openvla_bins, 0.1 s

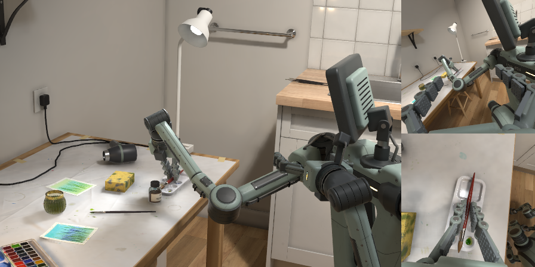R -89 130 1953, 15 69 71, 93 14 -34, 10. L 226 53 1328, -17 -24 96, 98 3 18, 116. Camera 752, 3 -95 -30

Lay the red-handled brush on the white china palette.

128 128 128 128 128 128 62 128 128 128 128 128 128 255
